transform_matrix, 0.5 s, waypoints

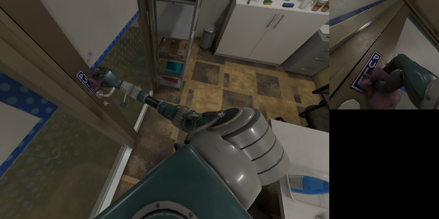R 677 -15 382, 79 59 -14, 11 8 99, 16, tips 27 15 124, 21 48 125, 3 45 125, -13 47 121, -28 87 110. Base. Head -37 62. Camera 104 -44 853, 37 -28 -88, -60 -80 0
matrix: -0.597 0.112 0.794 0.677 0.802 0.082 0.591 -0.015 0.001 0.990 -0.139 0.382; gripper: 0.016; thumb: 0.027 0.015 0.124; index: 0.021 0.048 0.125; middle: 0.003 0.045 0.125; ring: -0.013 0.047 0.121; little: -0.028 0.087 0.110
base: 0.000 0.000 0.000
head: -0.644 1.082

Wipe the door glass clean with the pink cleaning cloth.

matrix: -0.597 0.103 0.796 0.686 0.802 0.078 0.592 -0.024 -0.001 0.992 -0.129 0.453; gripper: 0.001; thumb: 0.019 0.050 0.114; index: 0.018 0.028 0.115; middle: 0.005 0.038 0.120; ring: -0.012 0.047 0.122; little: -0.027 0.088 0.110
head: -0.643 1.082
